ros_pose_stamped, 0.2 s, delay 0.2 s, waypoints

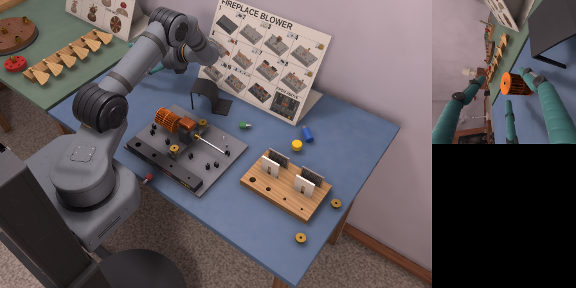R 561 372 83, -24 91 -34, 88 6 -47, 89. Base. Camera -144 -595 940, 49 43 -76, 63 -78 -3
pose: {position: {x: 0.5606, y: 0.3718, z: 0.0831}, orientation: {x: -0.649, y: -0.497, z: -0.220, w: 0.533}}
gripper: {position: 0.0886}
base: {forward: 0.0000, left: 0.0000, turn_left: 0.000}

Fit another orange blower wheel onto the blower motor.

pose: {position: {x: 0.5557, y: 0.3881, z: 0.0701}, orientation: {x: -0.649, y: -0.497, z: -0.220, w: 0.532}}
gripper: {position: 0.0546}
base: {forward: 0.0000, left: 0.0006, turn_left: 0.000}
